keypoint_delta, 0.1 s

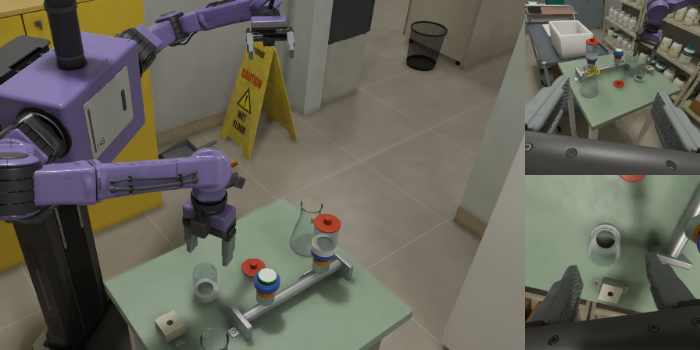R -76 816 782, -1 100 -2, 90 0 -43, 72. L 47 615 1301, 7 24 -97, -100 5 -6, 94. Base. Camera 955, 2 62 79, 100 -4 0

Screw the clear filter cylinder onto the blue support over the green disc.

R487517503498500489509499520 L500500500 B500500500
